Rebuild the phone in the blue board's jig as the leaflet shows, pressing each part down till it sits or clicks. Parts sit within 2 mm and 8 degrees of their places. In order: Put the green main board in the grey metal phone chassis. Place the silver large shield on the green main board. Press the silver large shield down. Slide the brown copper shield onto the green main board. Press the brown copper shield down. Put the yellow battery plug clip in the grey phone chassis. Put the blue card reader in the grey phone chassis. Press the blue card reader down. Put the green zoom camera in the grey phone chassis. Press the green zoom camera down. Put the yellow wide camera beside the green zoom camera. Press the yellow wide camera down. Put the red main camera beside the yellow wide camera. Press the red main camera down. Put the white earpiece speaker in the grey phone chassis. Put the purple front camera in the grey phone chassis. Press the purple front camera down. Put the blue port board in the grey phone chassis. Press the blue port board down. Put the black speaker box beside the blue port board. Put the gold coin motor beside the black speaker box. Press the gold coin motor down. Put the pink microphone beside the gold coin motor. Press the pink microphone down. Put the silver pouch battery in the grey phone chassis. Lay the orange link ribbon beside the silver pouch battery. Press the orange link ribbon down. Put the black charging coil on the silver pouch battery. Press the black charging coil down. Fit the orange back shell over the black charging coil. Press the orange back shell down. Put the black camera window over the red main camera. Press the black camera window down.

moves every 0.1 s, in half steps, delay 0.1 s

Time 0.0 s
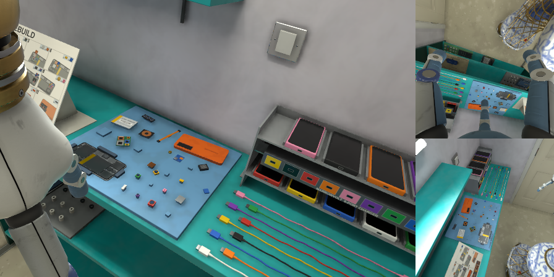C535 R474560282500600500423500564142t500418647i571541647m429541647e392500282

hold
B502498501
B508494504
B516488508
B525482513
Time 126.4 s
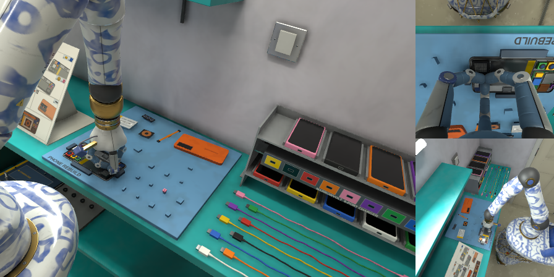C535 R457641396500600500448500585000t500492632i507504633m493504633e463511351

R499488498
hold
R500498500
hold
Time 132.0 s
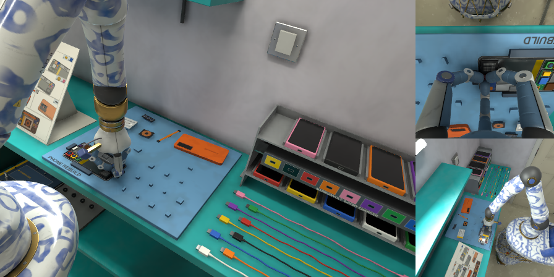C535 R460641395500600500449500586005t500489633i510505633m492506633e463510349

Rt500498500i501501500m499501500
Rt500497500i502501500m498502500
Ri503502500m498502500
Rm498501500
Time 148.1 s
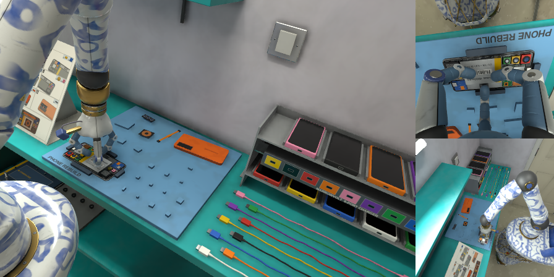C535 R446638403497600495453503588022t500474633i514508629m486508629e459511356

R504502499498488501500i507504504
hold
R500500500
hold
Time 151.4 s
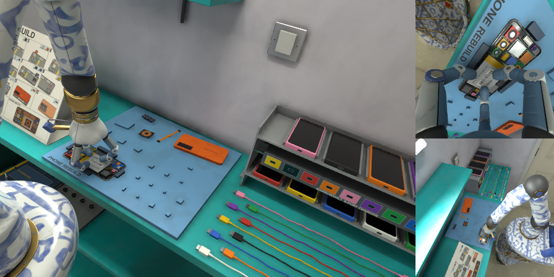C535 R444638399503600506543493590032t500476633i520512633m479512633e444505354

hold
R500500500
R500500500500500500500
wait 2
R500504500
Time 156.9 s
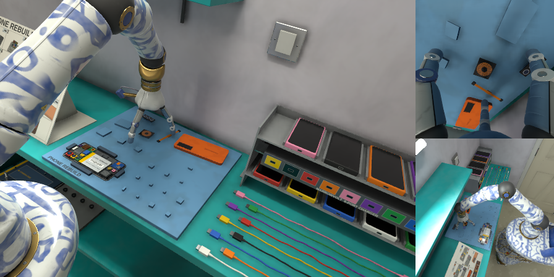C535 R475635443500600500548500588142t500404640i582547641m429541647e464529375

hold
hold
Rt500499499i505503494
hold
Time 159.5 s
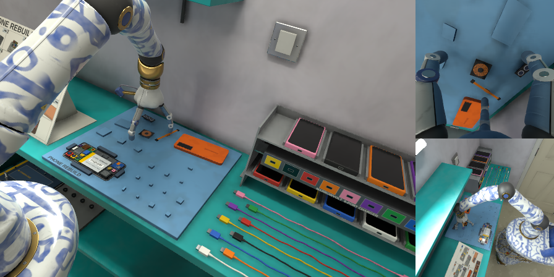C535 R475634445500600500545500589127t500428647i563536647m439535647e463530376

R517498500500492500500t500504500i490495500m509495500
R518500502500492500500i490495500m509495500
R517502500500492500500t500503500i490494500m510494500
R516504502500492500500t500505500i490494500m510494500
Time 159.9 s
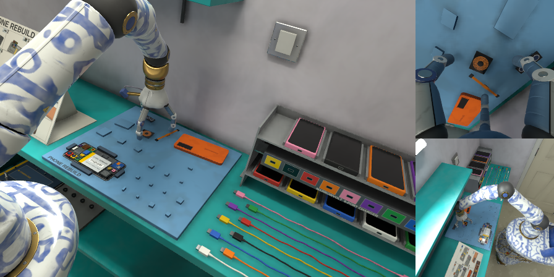C535 R479635446500600500540500592108t500432647i552530647m449529647e465531375

R516502502500492500500t500508500i490494500m510494500
R518502502500492500500t500510500i490494500m510494499
R518502502500492500500t500511500i490494497m510494495
R517504501500492500500t500510500i490494492m510494491
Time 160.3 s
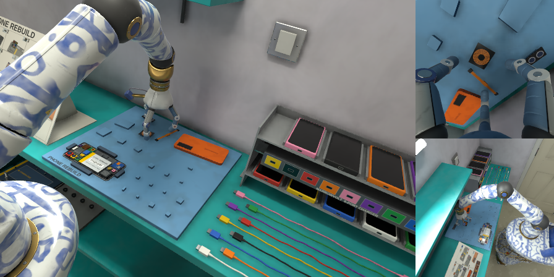C535 R482635446500600500535500594081t500443647i540523646m462522645e467533376

R516504502500492500500t500510500i490494489m511494487
R516504502500492500500t500509500i490494489m510494490
R518504502500492500500t500511495i490494493m510495495
R518504502500492500500t500512490i491495496m509495498
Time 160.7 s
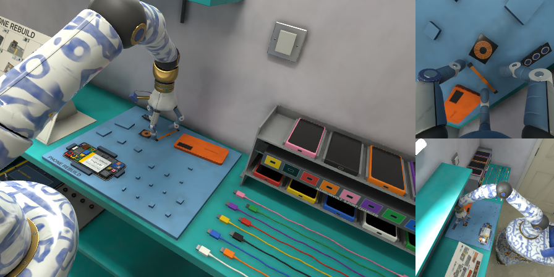C535 R486636446500600500529500596053t500456646i527515634m475515633e469535376

R517506501500492500500t500512487i492496498m505497499
R517506500502492499500t500511490i495497499m504497499
R517506501502492499500t500510495m502499500
R516508502500492500500t500508498
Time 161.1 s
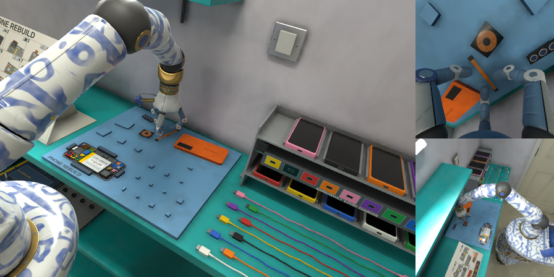C535 R489637446500600501523499597033t500471633i519511632m481511632e471537376

R516508502499492498500t500506499
R513508501t500505500
R507506500500496500500t500499500i497499500m502498499
R503504501t500501498i493496497m507496496
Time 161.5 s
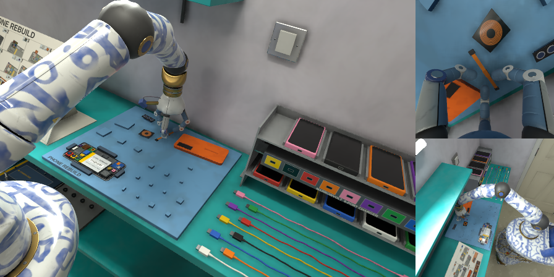C535 R492639447500600500519500598028t500477633i519511632m481511633e472539376

Rt500501499i498499499m502499499
R500500500t500503501i502501501m498501501
hold
Rt500502501i499499502m501499502
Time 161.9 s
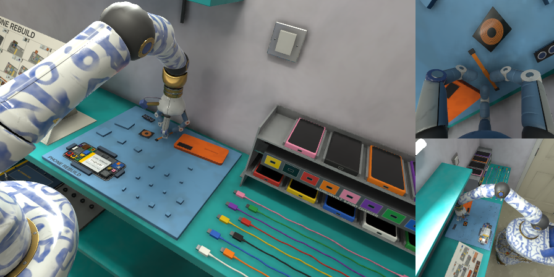C535 R492639447500600500519500598025t500478633i517510632m482510632e473540376

R500508500t500505500i496498501m504498501
R499514498t500505500
R500514500t500505500i495497500m505497500
R500510500t500504500i495497500m505497500
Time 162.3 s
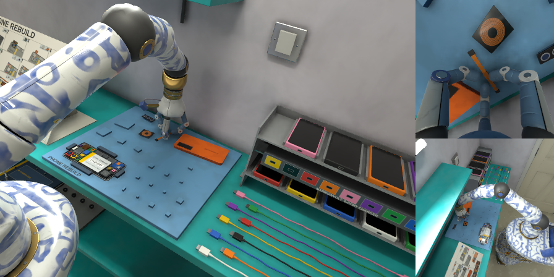C535 R492642447500600500519500598016t500483633i514508633m486508633e473541377

R500506500t500504500i495497500m505497500
Rt500504499i495497499m505497499
Rt500505499i500500499m501500499
Rt500501499i497498498m503498498
Rt500502498i496498497m504498497
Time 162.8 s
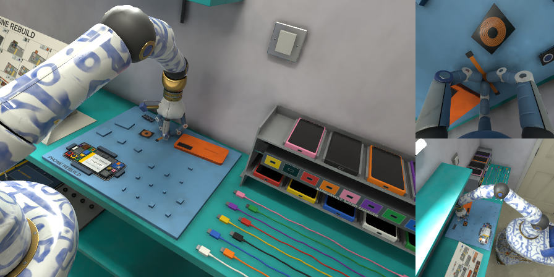C535 R492642447500600500519500598009t500487633i511506633m489507634e473541377

R500498500t500501498m504497497
R500492500
R499486498500502500500
R492484491500510500500
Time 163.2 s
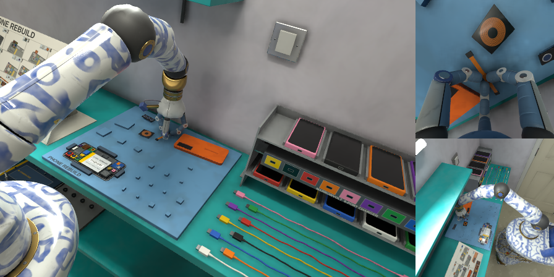C535 R492641447500600500519500598009t500486633i511506633m489506633e473540377

R479484480500520500500
R457484461500538500500
R439486445500554500500
R431488433500564500500
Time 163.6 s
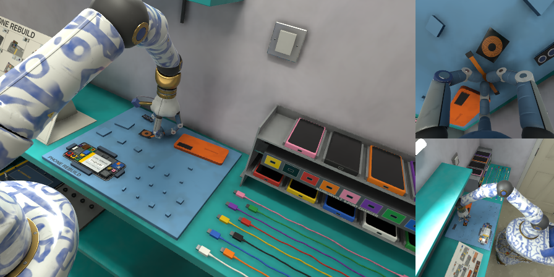C535 R484638439501600501543499590009t500486633i511506633m489506633e467530373

R428490433498566501500e456438470
R428492433498566501500
R428494433498568501500
R425498432499568503500
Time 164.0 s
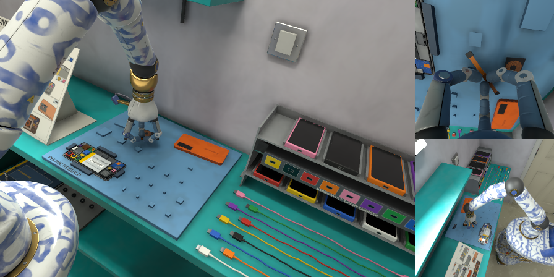C535 R469636425501600501581499559009t500486633i510506633m489506633e457517367

R425500432499568503500
R428502433498566501500
R434504438498562501500
R451508456498546501500
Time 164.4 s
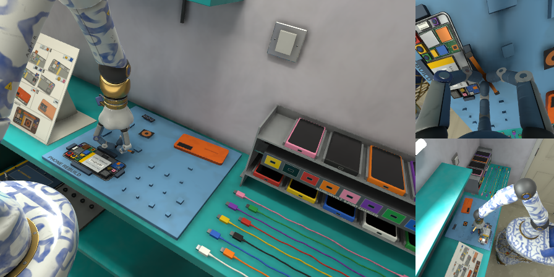C535 R454637412501600501599499516009t500486633i510506633m489506633e445510361

R469510472498530501500
R486508486
R495502496500504500500
hold
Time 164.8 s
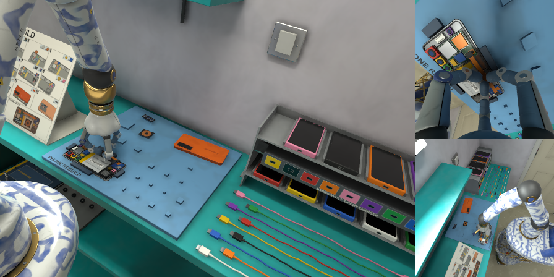C535 R449638408500600501600500502009t500486633i510506633m489506633e442509361

hold
R501506502
R504510502
R502510503
R500508500
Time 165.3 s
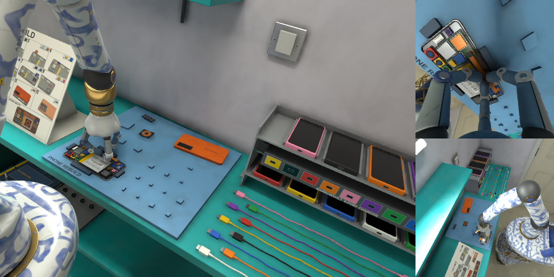C535 R450640408500600500600500502009t500486633i510506633m489506633e442510362

hold
hold
hold
Rt500501500i498499499m502499499
Rt500501500i499500500m501500500
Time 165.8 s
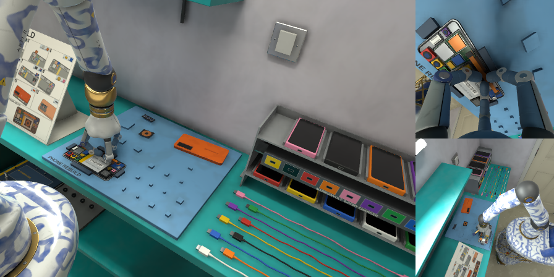C535 R450640408500600501600500502009t500486633i511506633m489506633e442510363

Rt500499500i501501500m499501500
Rt500498500i502501500m498501500
Rt500497500i503502500m497502500
Rt500496500i503502500m497502500
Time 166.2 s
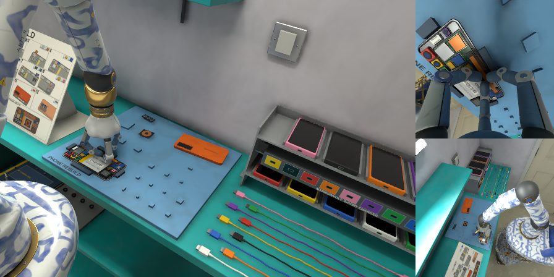C535 R450640408500600501600500502011t500485633i512506633m488506633e442510363

Rt500495500i505503500m494503500
Rm494503500
Rm496502500
Rm499501500
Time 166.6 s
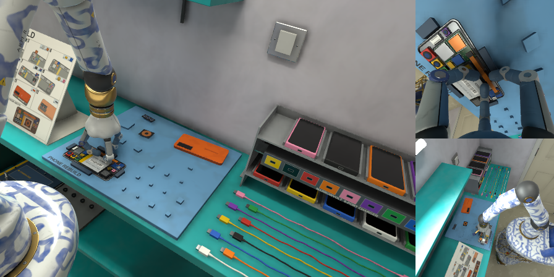C535 R450640408500600501600500502022t500480633i516509633m483509633e442510363

R500496500m501500500
R500492500i500500499
R500492500t500501500
hold
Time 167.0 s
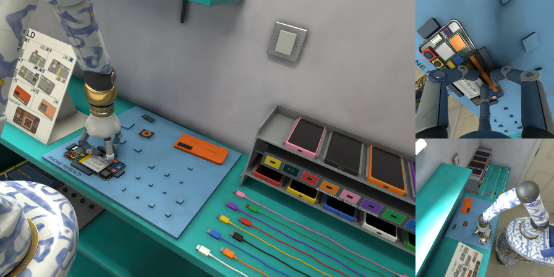C535 R450639408500600501600500502023t500480633i517509633m483510633e442509362

hold
hold
R501500502t500505500i496498500m504497500
R502500503
Rt500505500i496498500m505497500
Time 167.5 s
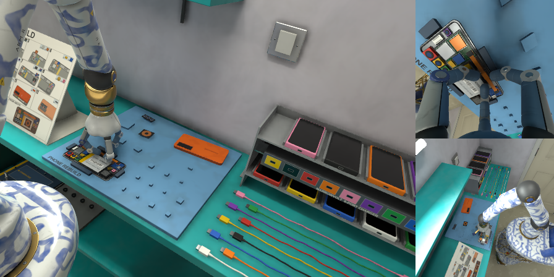C535 R450639409500600501600500502016t500484633i514508632m486508633e442509362

Rt500504500i496498500m505498500
R500500500t500504500i496498500m505498500
Rt500504500i496498500m505498500
R500502500t500505500i496497500m505497500
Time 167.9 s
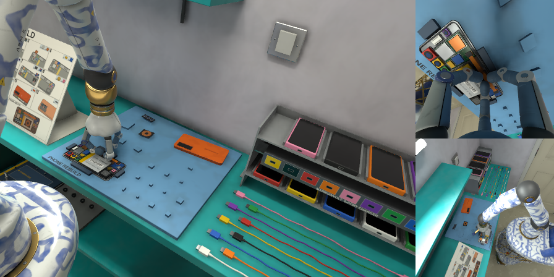C535 R450639409500600501600500502006t500489633i510506633m491505633e442509362

R500506500t500505500i496497500m505497500
R500512500t500505500i496497500
R500514500t500504500i495498500m503498499
R500514500t500503498i497498497m504497497
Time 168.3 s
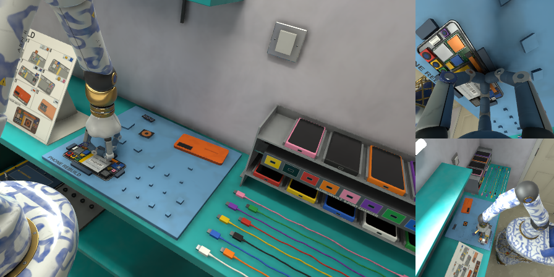C535 R450640409500600501600500502000t500493633i507504633m494504633e442510363

Ri496498497
hold
hold
R500498500i497499498
R502488503498498501500t500497500i502502499m498500499
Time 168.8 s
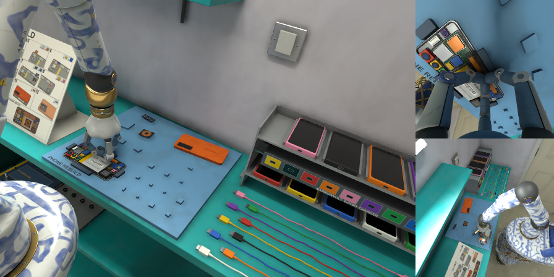C535 R450641409500600501600499502000t500492632i507504633m494504632e442510363

R509482513500492500500t500486501i512508500m487507500
R518482527500486500500t500478501i518511500m480511500
R535488551500472500500t500480502i517510501m482511501
R551490576500458500500t500488500
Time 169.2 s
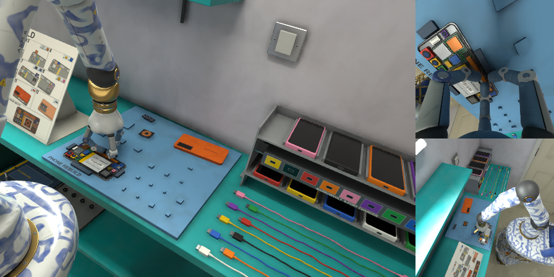C535 R453638413500600500600500510029t500476634i519511632m481511633e445511364

R560494590500452500500t500495500m495503500
R562496593500450500500e554552538
R562500593502450499500t500500499
R560504585502454499500
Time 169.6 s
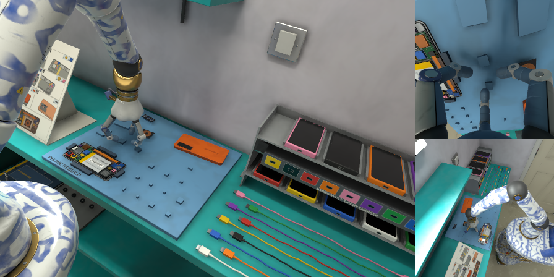C535 R465636431500600499590500544046t500468634i527516633m474516633e455522372

R543508565502464499500
R527510540502478499500
R512506518502490499500
hold
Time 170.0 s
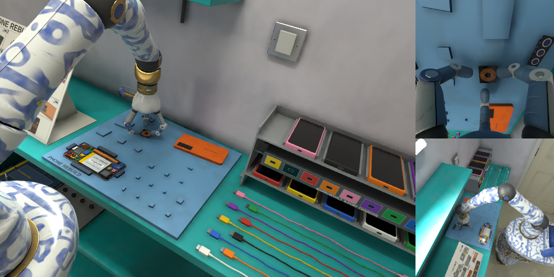C535 R473638443500600500578500563046t500469633i527516633m473516633e460530377

hold
hold
R500508500
R500514500
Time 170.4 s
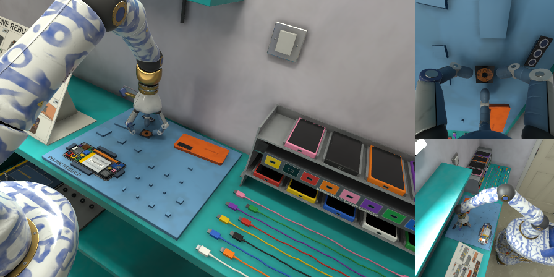C535 R474638443501600500578500563046t500469633i527516633m473516633e460530377

R500514500
R500510500
hold
R500502500
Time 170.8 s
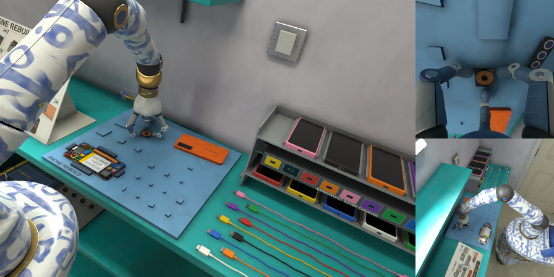C535 R474641443501600500578500563046t500469633i527516633m473516633e460531378

hold
hold
Rt500504500i495497500m504497500
hold
Rm504497500
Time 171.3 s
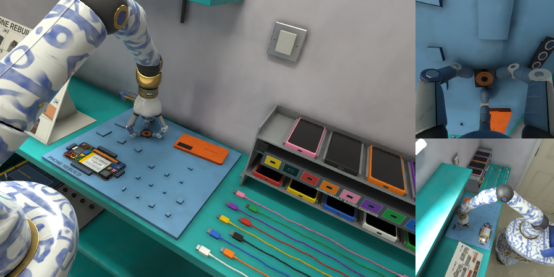C535 R474641443501600500578500563040t500472633i524514633m476514633e460531378

Ri499499499m501499499
Rt500503499i497498498m503499498
hold
R500494500m502499499
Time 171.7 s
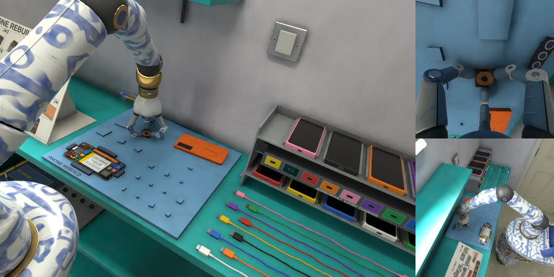C535 R474641443501600500578500563036t500473633i522513632m478513632e460531378

R500484500
R496478493
R488482482501502502500
R476488461501504502500
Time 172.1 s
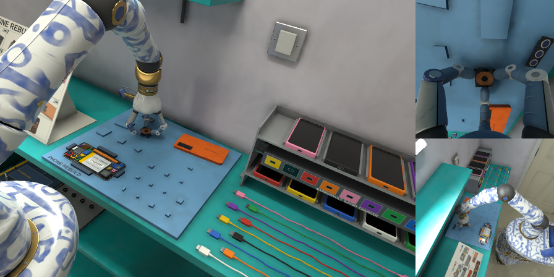C535 R472638442500600500578500562036t500473633i522513632m478513632e459528376

R462490436500506500500
R450490418500506500500
R444492410498508501500
R442496406498508501500
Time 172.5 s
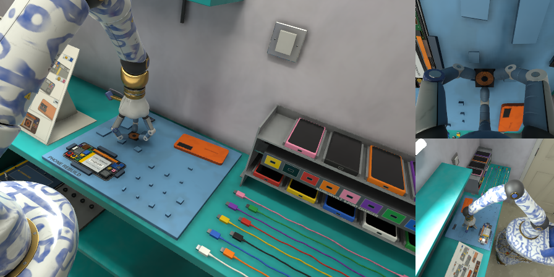C535 R463636426500600501581499559036t500473633i522513632m478513632e454517367

R442498406498508501500
R443500408498508501500
R445502411498508501500
R455504426498506501500
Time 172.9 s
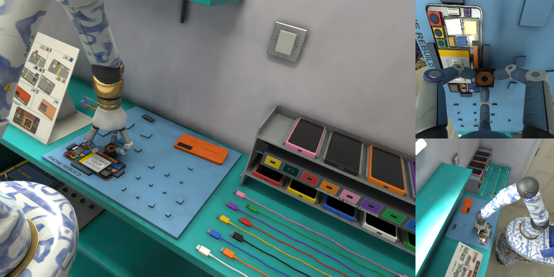C535 R451636407500600501584499554036t500473633i522513632m478513632e446508358

R468506449498504501500
R482506473
R492504488497502499500
hold
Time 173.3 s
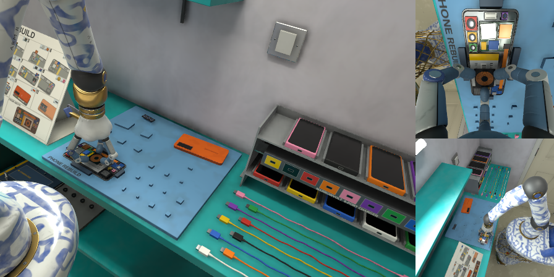C535 R446637400500600501585499552036t500473633i522513632m478513632e443506355

hold
hold
R503508501
R503514501500498500500
